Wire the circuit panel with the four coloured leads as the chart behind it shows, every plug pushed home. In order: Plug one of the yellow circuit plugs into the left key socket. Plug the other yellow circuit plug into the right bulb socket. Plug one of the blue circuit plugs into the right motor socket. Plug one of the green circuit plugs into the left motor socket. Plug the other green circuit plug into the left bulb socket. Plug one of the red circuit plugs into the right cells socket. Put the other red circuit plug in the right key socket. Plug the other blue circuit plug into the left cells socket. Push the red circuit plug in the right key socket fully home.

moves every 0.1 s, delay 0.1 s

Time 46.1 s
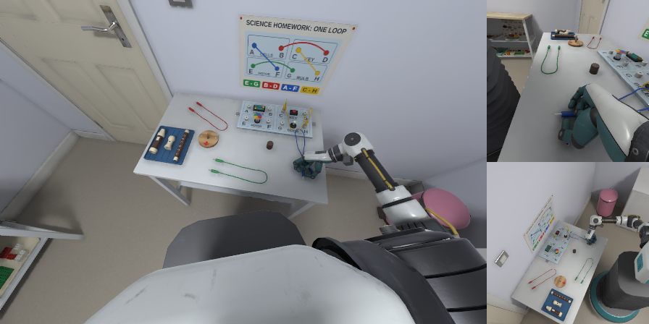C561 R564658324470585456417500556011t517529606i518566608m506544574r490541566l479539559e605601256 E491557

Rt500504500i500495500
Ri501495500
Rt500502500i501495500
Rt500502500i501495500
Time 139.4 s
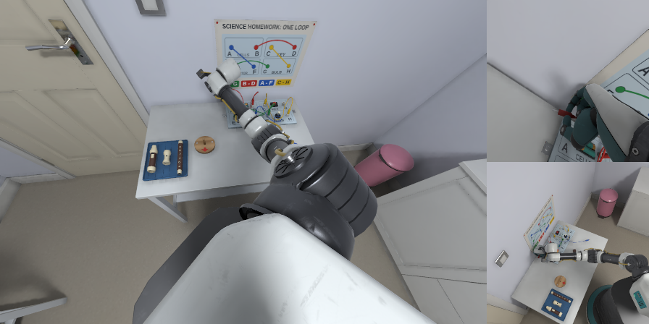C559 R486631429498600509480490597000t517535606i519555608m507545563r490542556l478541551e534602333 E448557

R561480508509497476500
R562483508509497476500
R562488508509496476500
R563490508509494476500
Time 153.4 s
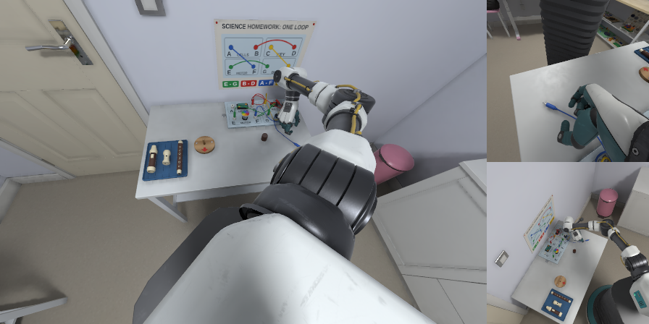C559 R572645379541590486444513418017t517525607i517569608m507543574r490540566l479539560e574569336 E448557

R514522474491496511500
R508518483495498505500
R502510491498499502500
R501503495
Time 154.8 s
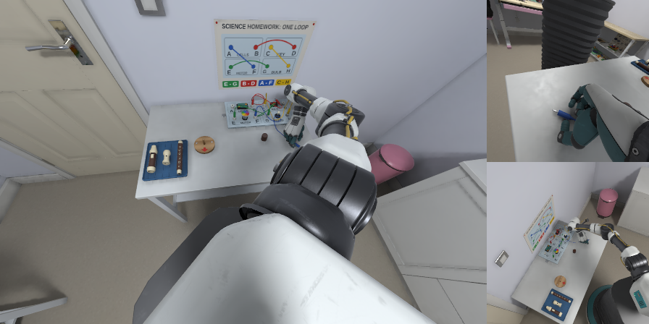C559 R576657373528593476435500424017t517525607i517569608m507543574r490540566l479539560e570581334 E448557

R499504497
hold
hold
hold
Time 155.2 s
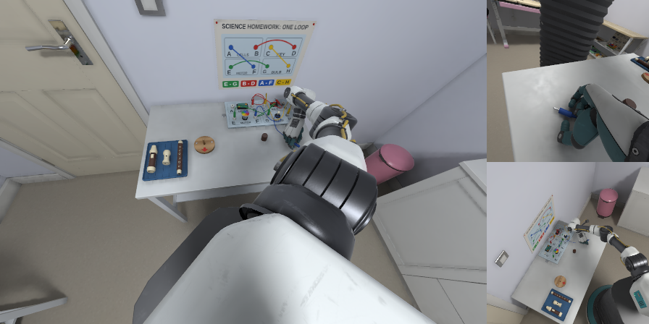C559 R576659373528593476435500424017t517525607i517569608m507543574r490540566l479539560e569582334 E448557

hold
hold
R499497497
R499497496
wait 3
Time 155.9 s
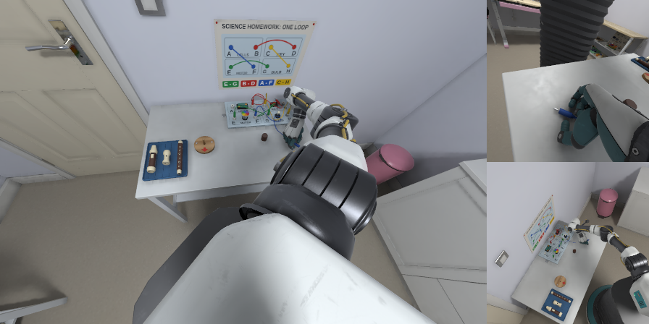C559 R576659372528593476435500424017t517525607i517569608m507543574r490540566l479539560e570582333 E448557

Rt500505500i500494500
hold
Ri500494500
Ri501494500
Rt500501500i501494500
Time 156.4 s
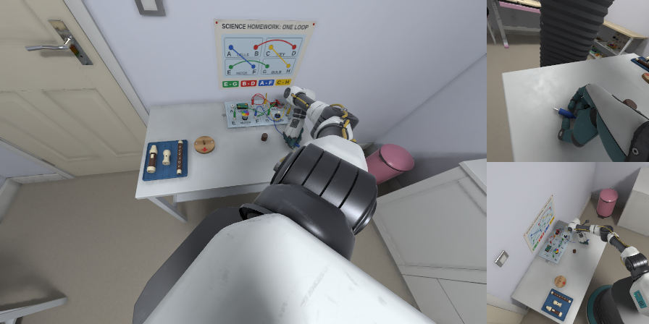C559 R576659372528593476435500424009t517529607i518563608m507543574r490540566l479539560e570582333 E448557

Rt500502500i501494500
Rt500503500i500494500
Rt500504500i500494500
Rt501504500i501494499
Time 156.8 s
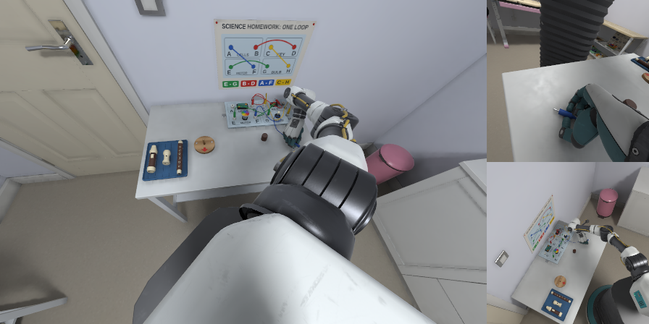C559 R576659372528593476435500424003t517532607i518556609m507543574r490540566l479539560e570582333 E448557

Rt501501499i501498498
Rt501503497i501496496m500500498r500500498l500501498
Rt500507496i501493495m500500497r500500497l500500497
Rt500507496m500500497l501500497
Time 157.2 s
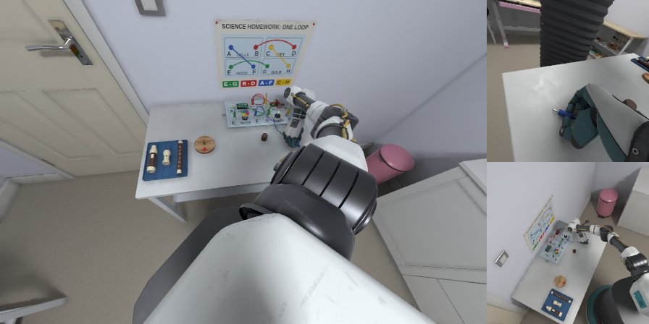C559 R576659372528593476435500424001t518534606i519555608m507544572r490540564l479539558e570582333 E448557

Rt500507497i502491496m500500497r500500497l501500497
Rm500500497r500500497
Rm500500497l500500498
Rm500500497r500500497l500500498
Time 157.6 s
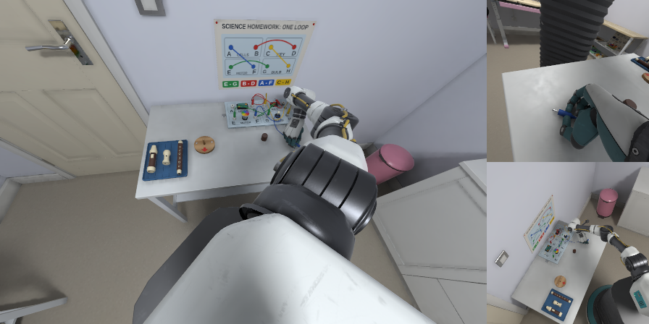C559 R576659372528593476435500424000t518534607i520555609m507544568r490540561l479539555e570582333 E448557

hold
Rm500500497r500501497l500501498
hold
Rm500500497l500501498
hold
Rt501507496m500501498r500501499l500501499
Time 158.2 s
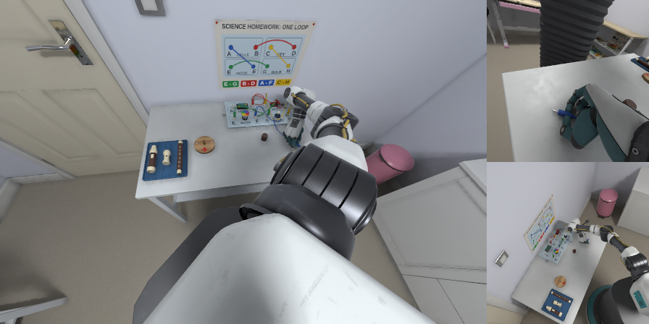C559 R576659372528593476435500424000t518534607i520555609m507544563r490541557l478540552e570582333 E448557

hold
R496492500t502511494i501488492r500501499
R490481505502501500500i501487491r499501499
R480471515504503500500t502513493i502486491
R467466525507505501500t501513493r500501499
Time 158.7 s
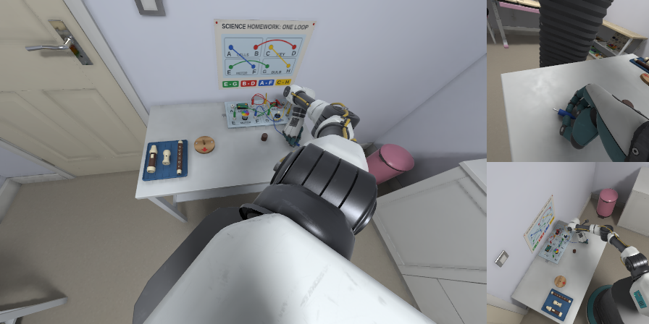C559 R574655374528593477435501424000t518534606i519554609m507545563r490542556l478541551e572577334 E448557

R457467533509507502500
R453469537512508502500l500501500
R452473538513509502500
R452476538515510502500
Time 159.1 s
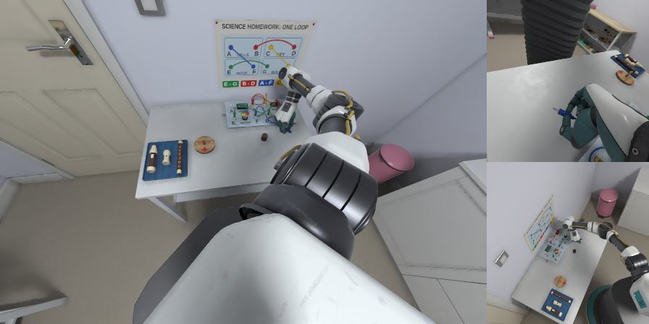C559 R558644388525596486428509431000t518534606i519554609m507545563r490543556l478542551e567575338 E448557

R451478538516512502500
R452479539519513502500
R451480539521515503500
R452481539523516503500
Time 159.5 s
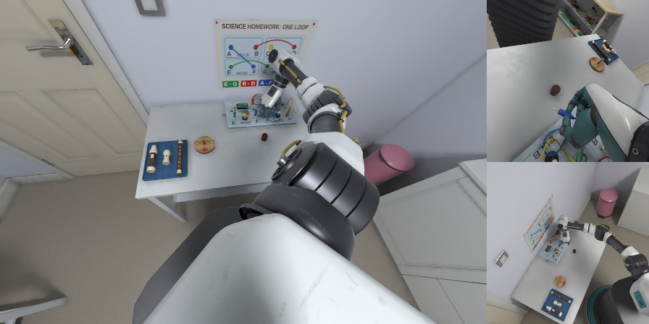C559 R540636404522597504418521447000t518534606i519554609m507545563r490543556l478542551e562576341 E448557

R453483537525517503500
R455486536526517503500
R459489532527518503500
R461491529527518503500
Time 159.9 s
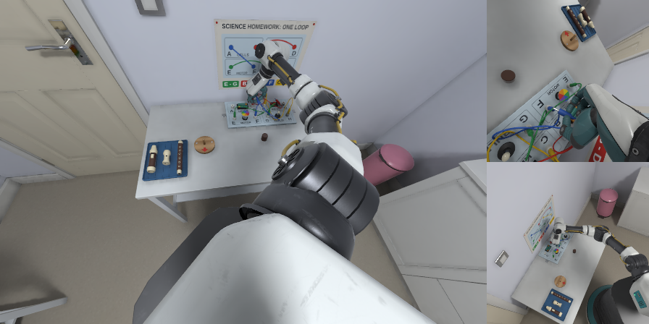C559 R522630420522593530408530475000t518534606i519554609m507545563r490543556l478542551e561579340 E448557

R464492525526517503500
R466494522526517503500
R469496520525516503500
R471498516524516503500
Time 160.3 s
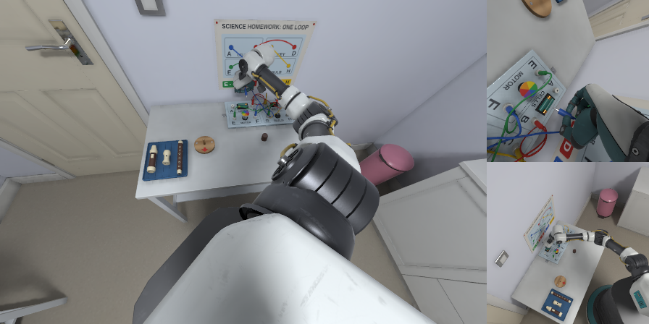C559 R509627432529580553405530508000t518534606i519554609m507545563r490543556l478542551e555589337 E448557

R474500512522515502500
R476503508521514501500
R480507503520513501500
R485510496520513501500
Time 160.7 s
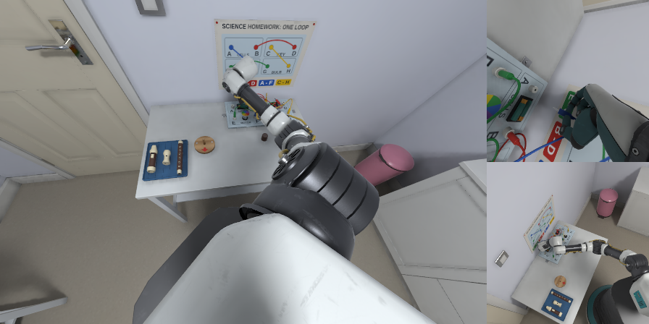C559 R499627437539564566408521534000t518534606i519554609m507545563r490543556l478542551e542603331 E448557

R492513491519512501500
R497513489518512501500
R500512489516510501500
R501512490514509501500
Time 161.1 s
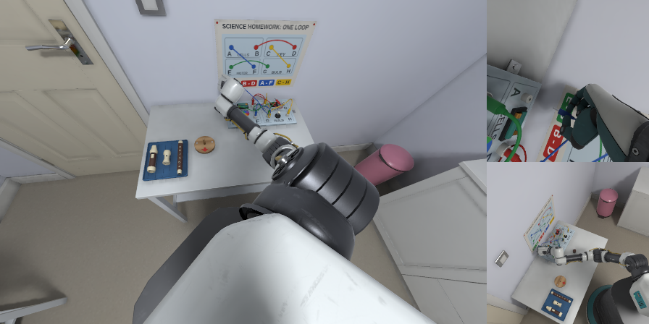C559 R497631435549548573415508552000t518534606i519554609m507545563r490543556l478542551e537612322 E448557

R501512491511506501500
R501513492507504500500
R501513494504502500500
R502511496
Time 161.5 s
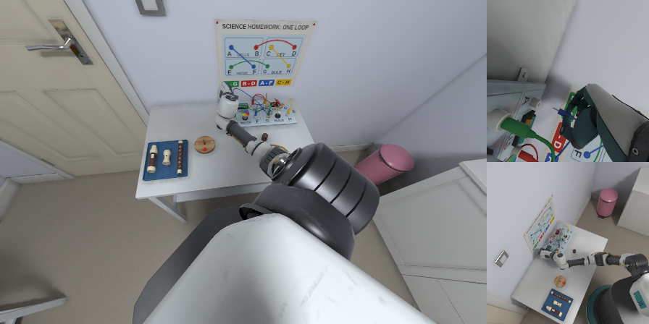C559 R497637432554540574419501559000t518534606i519554609m507545563r490543556l478542551e536615318 E448557

R502507497
R501502498
hold
hold
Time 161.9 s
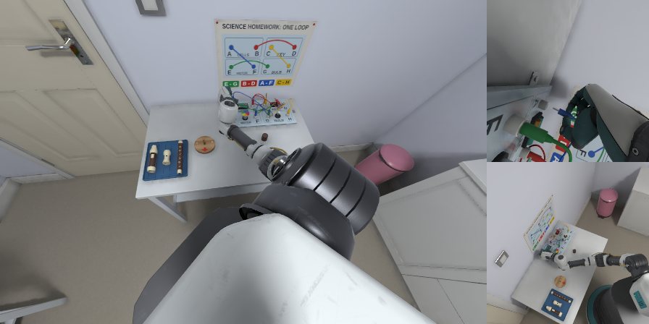C559 R497640432554539574419500559000t518534606i519554609m507545563r490543556l478542551e536616318 E448557

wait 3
R501498500
hold
Rt500513493
hold
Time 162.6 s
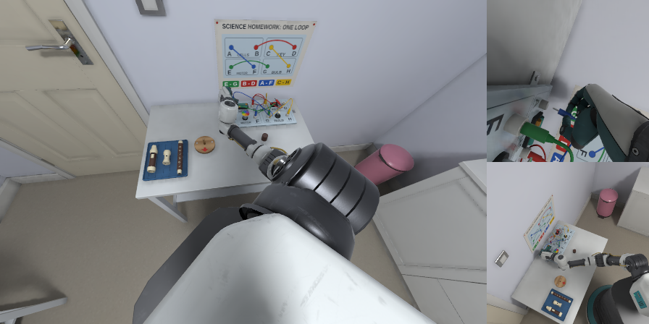C559 R498640432554539574419500559000t518534606i519554609m507545563r490543556l478542551e536615318 E448557

hold
hold
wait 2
R500499500
R501501500
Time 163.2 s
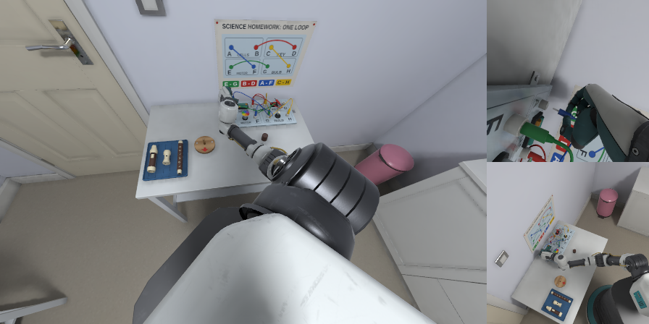C559 R498640432554539574419500559000t518534606i519554609m507545563r490543556l478542551e536615318 E448557

R501503501
R500503500
R500503500
R500503499
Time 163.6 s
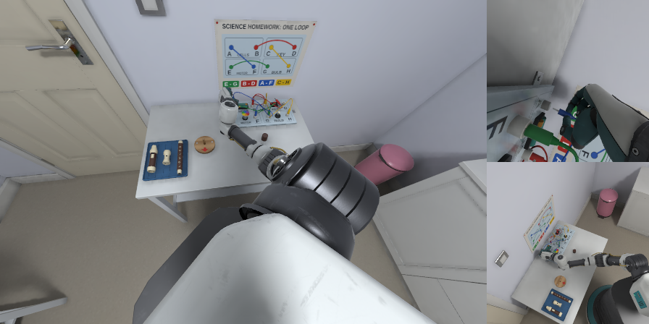C559 R498642433554539574419500559000t518534606i519554609m507545563r490543556l478542551e535615318 E448557

R500503499
R500502498
R500501498
R499500497
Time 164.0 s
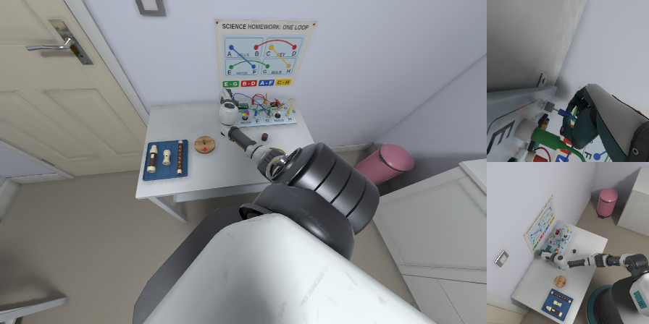C559 R498643433554539574419500559000t517534606i519554609m507545563r490543556l478542551e535616318 E448557

R499501497
R499502497
R499503497
R500504497
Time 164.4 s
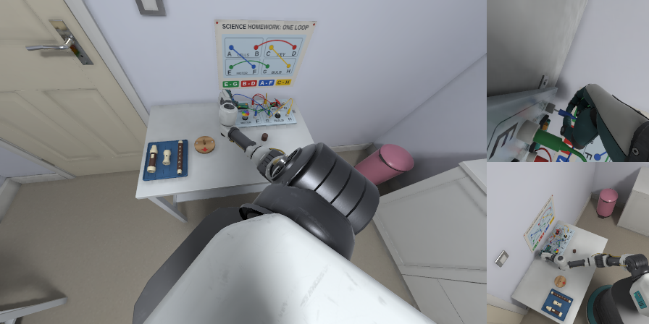C559 R497644432554539574419500559000t517534606i519554609m507545563r490543556l478542551e534616317 E448557

R501506497
R501506497
R501505498
R501505498
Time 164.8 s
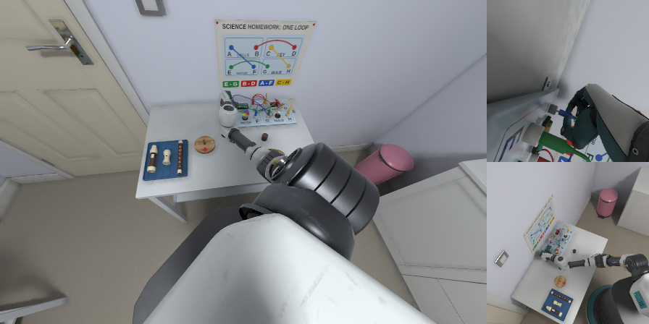C559 R497645432554539575419500559000t517534606i519555609m507545563r490543556l478542551e534616317 E448557

R502505498
R500498499500500500500
hold
hold
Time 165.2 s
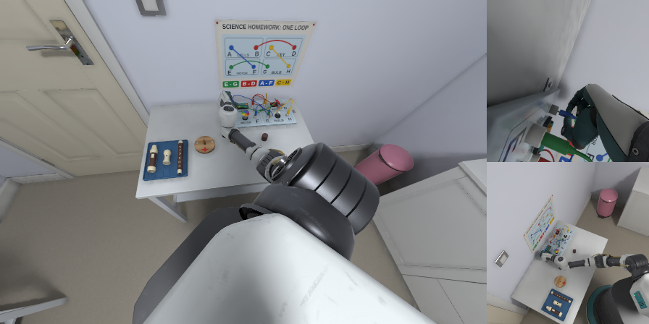C559 R497646432554539575419499559000t516534606i519555609m507545563r490543556l478542551e534616318 E448557

R501498498
hold
hold
R500498498499501500500t502511495
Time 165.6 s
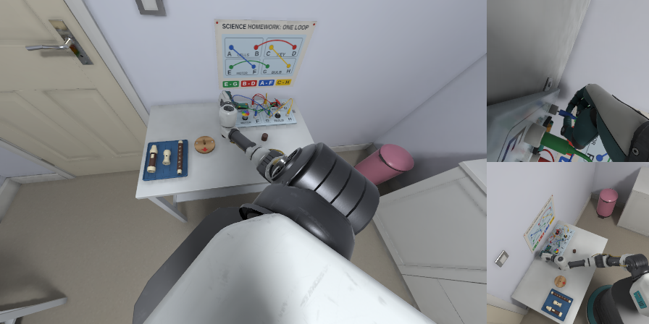C559 R497646432554539575419499559000t516534606i519555609m507545563r490543556l478542551e534616317 E448557

Rt501505498i501494496
R500497499t500499500i500501500
R500496499t500497500i500503500
R501492500t500495500i500504500
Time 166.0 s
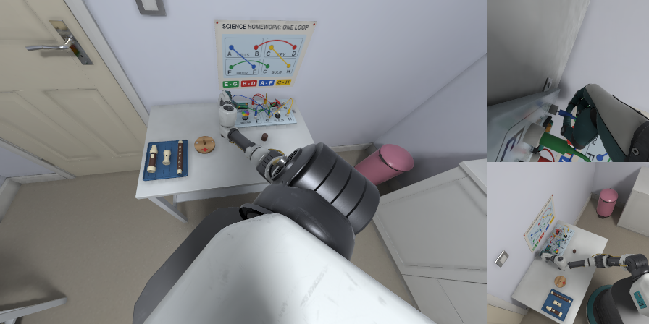C559 R497646432555540574420500560002t517534607i518556609m507545563r490543556l478542551e534616317 E448557

R502488500499500501500t500495501i499508499m500499504r500498502l500499501
R502485500498500501500t500498500i499506499m500499506r500498506l501498505
R501486500497500501500t501502500i500503499m500500506r500499505l500499503
R501490499m500500506r500499503l501498505
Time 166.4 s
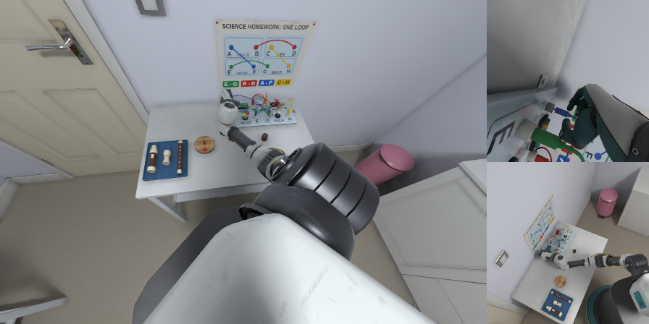C559 R498642432554542573420500560009t517529607i518563608m507544567r490541559l478540554e535615318 E448557

Ri500499500m500500506r500500505l500500503
hold
R500498499r500500504l500500502
hold
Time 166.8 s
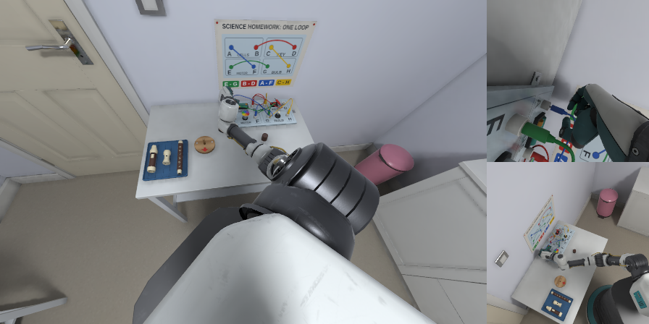C559 R498641432554543572420501560006t517531607i518562608m507544573r490540565l478540558e536615318 E448557

hold
Rl501500501
R499498499
Rl501499501
hold
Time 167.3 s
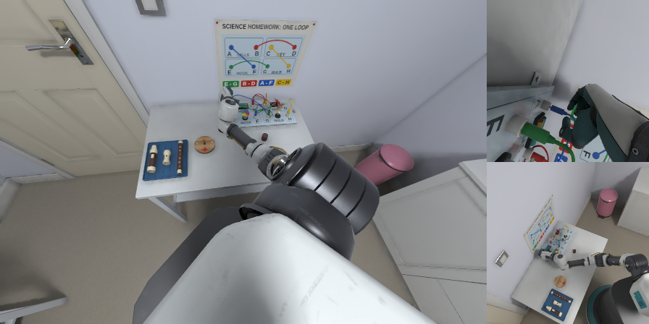C559 R498641432554543572420501560006t518532607i518562608m507544574r490540566l479539559e535615318 E448557

hold
Rt500505500i501494500
R500498498501500501500
Ri501494500
Ri501494500
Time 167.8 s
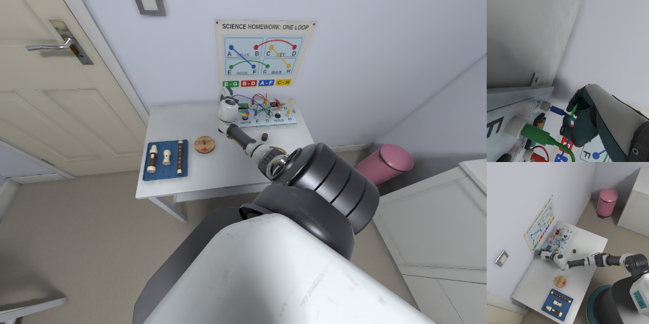C559 R498641432554543573420500560000t518536607i519557608m507544574r490540566l479539560e536615318 E448557

R501499499i500495500
Rt500501500i500495499
R501500499t500499499i500498499
R501502499t501506496i502492495m499500499r500500499l500501499
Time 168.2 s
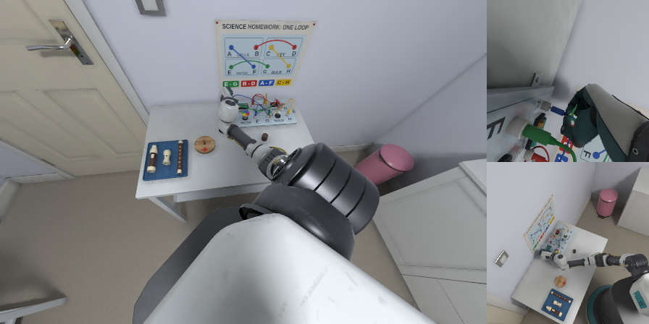C559 R498641432554542573420500560000t517536607i519553609m507544574r490540566l479539560e536615318 E448557

R501504499t501507496m500500497r500500497l500500498
R501505499l500500497
R502508498t501508496i500491495m500500497r500500497
R503511497m500500497r500500497l500500498
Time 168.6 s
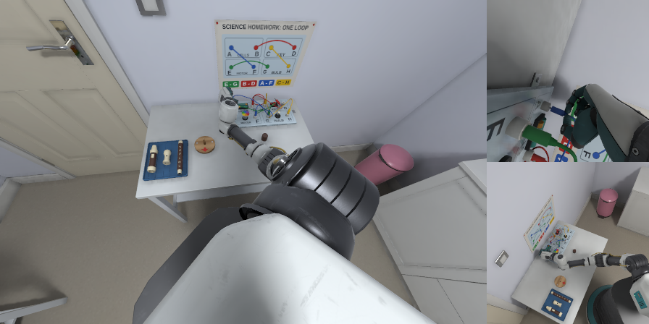C559 R498641433554542573420499559000t518536606i521553609m507544571r491540563l479539557e535615319 E448557

R503513497t501509496i500490494m500500497l500501498
R503512497
R503513497t501510495i501489493m500500498r499501499l500501498
R504514497
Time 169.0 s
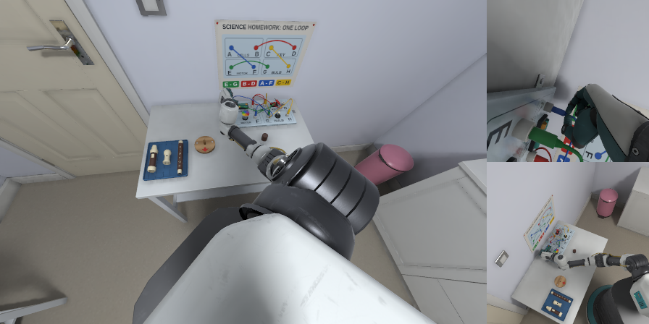C559 R498643433553542574419499559000t516537606i519553608m507544568r490540561l479540555e535615319 E448557

R504516497t503511494i503488492r500501498
R505518497
R505520497
R499500501500500500500t503512493i503486491m500501498r500501499l500501499
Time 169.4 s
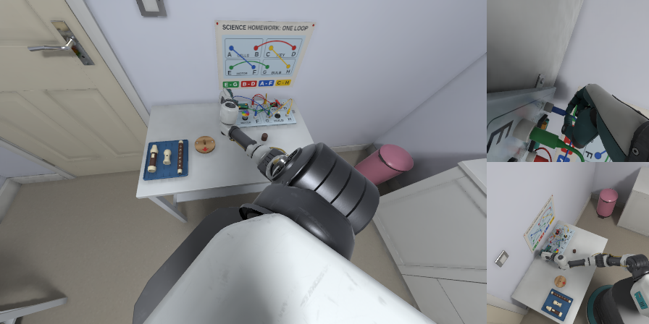C558 R498643434553541574419498559000t516537605i519553608m507544567r490541559l478540554e535615320 E448557

hold
hold
Rt503514492i503485490m500500499r499501499l500500499
hold
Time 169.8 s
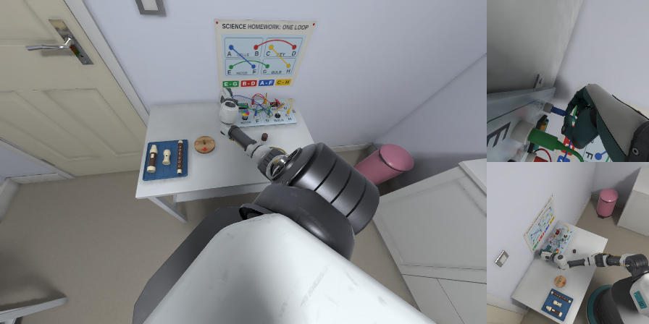C559 R497643433553541574419498559000t516537606i519552608m507545565r490543558l478541552e535615318 E448557

Rt503516491i503484489m500500499r500501498
R501500499t503515492i503486490r500500499
R500498499t502507496i501495494m500499503r500500502l501500502
R499497498t501497500i499508498m500498507r500498506l501499503
R498495496t501491501i498514499m500499505r500496506l501498506
R495493491t501489502i498515501m500500503r500498506
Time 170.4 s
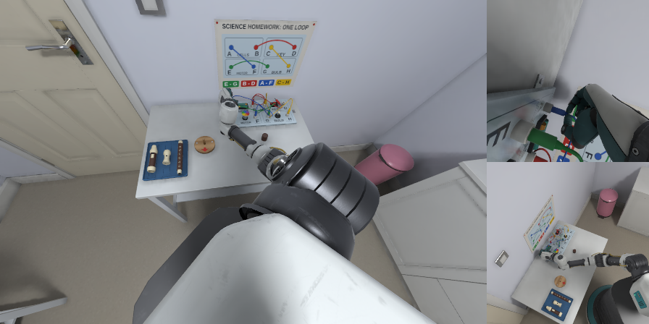C559 R497643433553541574419498559001t517534606i518558606m507543570r490541562l479540555e535615318 E448557

R491490485t500493501i499509501m500500502r500500504l500499504
R487488480i500502500m500500505r500500502
R485486477i500499500r500500501
R484486478
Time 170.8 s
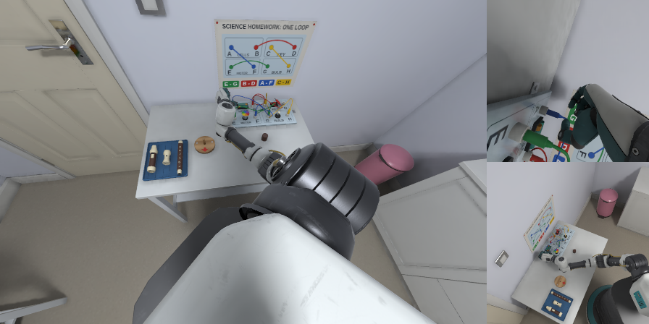C559 R493639426553541574419498559012t517527607i517567607m507543574r490540566l478539559e535618314 E448557

R487488481
R491491486
R496495492
hold
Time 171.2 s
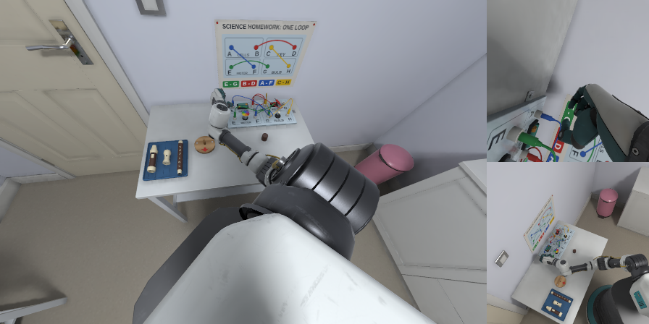C559 R489636421553541574419498559012t517527607i517566607m507543575r490540566l478539559e534619312 E448557

hold
R500498499
R500497500t500503500i500498500
R500490506499501502500t500504499i500497499m500500499
R502481514497503504500t500502500i500498500
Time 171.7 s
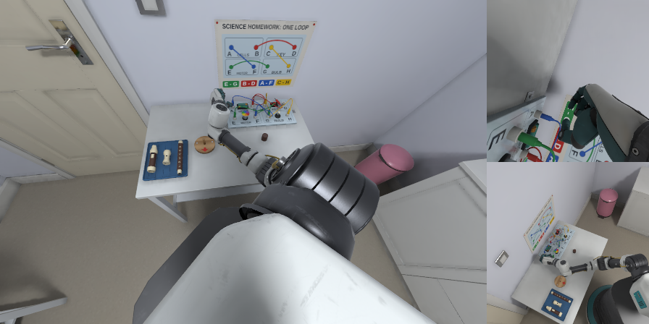C559 R489635422553542574420498559010t517529606i518565607m507543574r490540566l478539559e533619312 E448557

R506468525494507509500t501504498i501496498r500500499
R511459532491511514500t500500501i500500501m500501500r500501500
R519455523489513518500t501504498i501495498m500500499r500501499l501500499
R526456506489514519500t500498501i500501501m500500501r500500501l501500500
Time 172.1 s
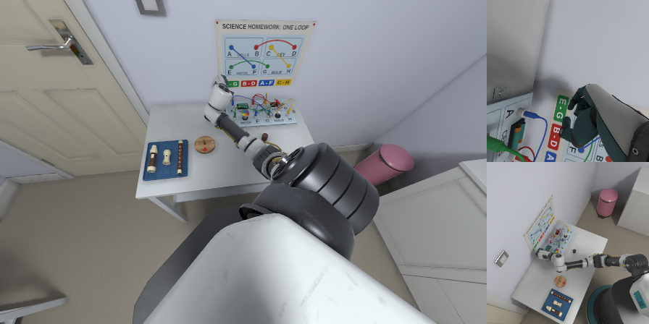C559 R493623432553558562428492569006t518532606i518562607m507544574r490540565l479539559e532611324 E448557

R525468487491511515500
R518481477493509511500l500500501
R508493480496505506500
R503496490498502503500
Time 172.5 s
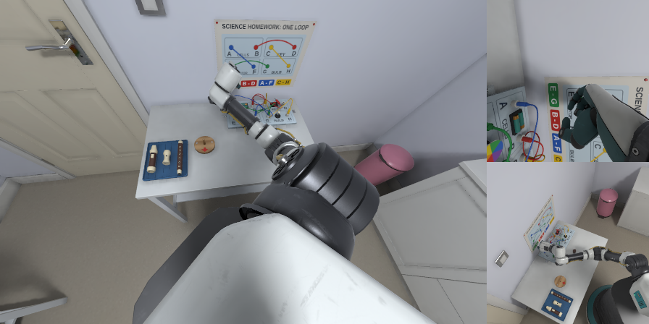C559 R500615425549572549439488578008t518530606i518563607m507543574r490540566l479539560e542607327 E448557

hold
hold
hold
B499499500
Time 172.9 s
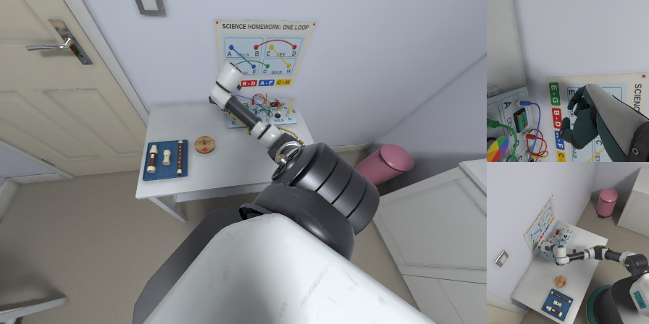C559 R500615425549573548439489578008t518530606i518563607m507543575r490540566l479539560e543606327 E448557

B497495500
B493488500
B488481500
B484474500
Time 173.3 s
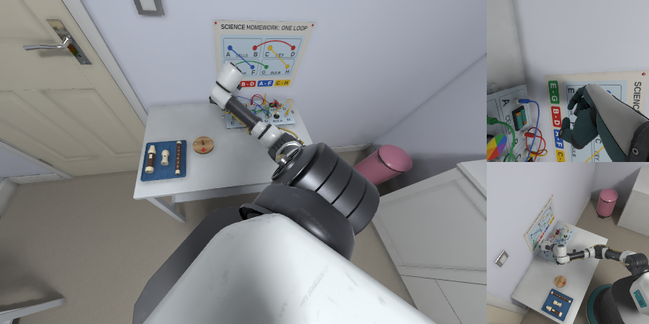C559 R501615425549572549439489578008t518530606i518563607m507543575r490540566l479539560e545606328 E448557

B481470501
B479466501
B478464501
B478463500
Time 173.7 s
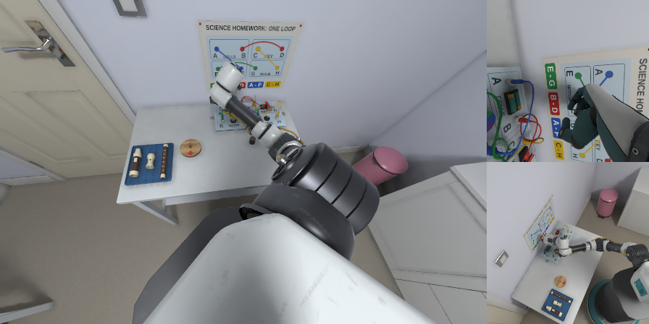C559 R500615425549573549439489578008t518530606i518563607m507543575r490540566l479539560e543606328 E448557

B478463500
B479466500
B481470501
B484475501
